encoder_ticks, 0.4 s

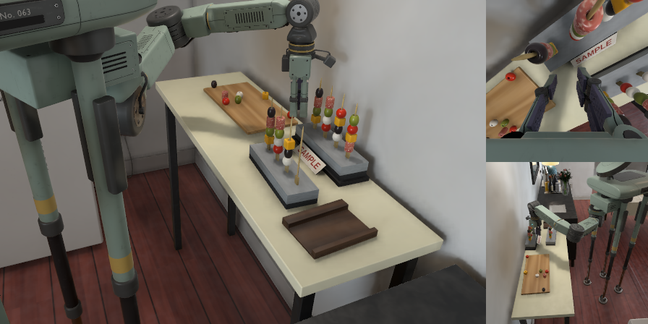R joints -34 101 75 105 76 98 -12, 675 -176 124, 2 -7 -100, -88 -48 1, 35. Torso joints 596. Base. Camera -249 -710 598, 67 52 -53, 63 -78 4
1664,3192,2902,3238,2913,3158,1906,35,596,0,0,2048

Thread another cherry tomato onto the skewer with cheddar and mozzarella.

1623,3143,2913,3123,2964,3157,2261,35,596,0,0,2048
